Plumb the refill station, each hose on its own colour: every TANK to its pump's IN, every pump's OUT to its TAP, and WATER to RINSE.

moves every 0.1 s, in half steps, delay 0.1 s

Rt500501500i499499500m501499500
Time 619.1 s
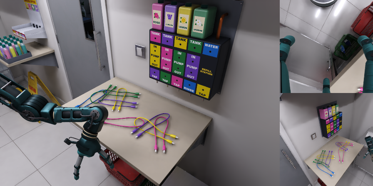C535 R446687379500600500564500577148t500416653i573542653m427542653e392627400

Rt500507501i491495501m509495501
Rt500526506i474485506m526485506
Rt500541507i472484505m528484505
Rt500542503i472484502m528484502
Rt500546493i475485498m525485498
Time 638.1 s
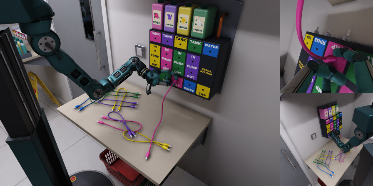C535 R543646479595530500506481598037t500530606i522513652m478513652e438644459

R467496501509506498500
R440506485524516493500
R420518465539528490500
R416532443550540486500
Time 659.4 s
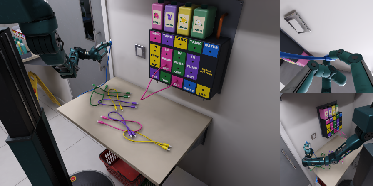C535 R445622567587458527450423540022t500530606i514508650m488507649e395632493

R490384430515528458500
R481392424504528462500
R476402421494530470500
R475422425486530481500
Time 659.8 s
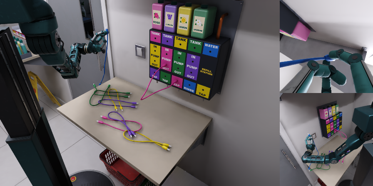C535 R443595550572431503437437545022t500529606i513508650m488507649e397634490

R479442434482526490500
R486464450484520497500
R492482470490514500500
R497492487
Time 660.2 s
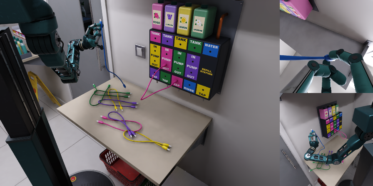C535 R439584537568427500442446561022t500530606i513508650m488507649e397638486

R501498496
hold
hold
hold
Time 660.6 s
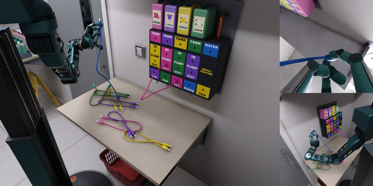C535 R439583536568427499443447563022t500530606i513508650m488507649e397638486

hold
hold
hold
hold
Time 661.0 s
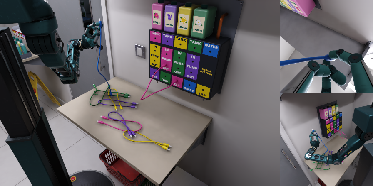C535 R439583536568427499443447563022t500530606i513508650m488507649e397638486

hold
hold
hold
hold
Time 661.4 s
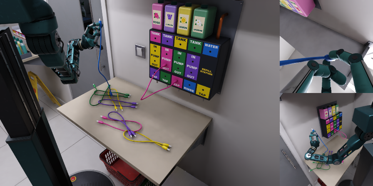C535 R439583536568427499443447563022t500530606i513508650m488507649e397638486

hold
hold
R510500500491504502500
R527502499480510506500
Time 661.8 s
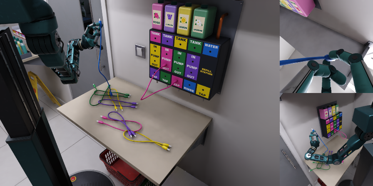C535 R439583537568427499443447563022t500529606i513508650m488507649e398638486

R552506495465518511500
R576510489452526516500
R592516479440532522500
R599522468437538528500
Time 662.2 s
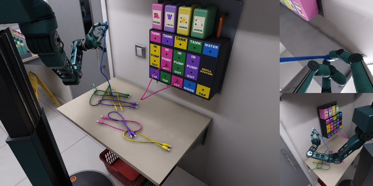C535 R451585536575434508458463583022t500530606i513508650m488507649e403640483

R601528456436540532500
R599530445438542534500
R594534432439542536500
R590536421441544539500
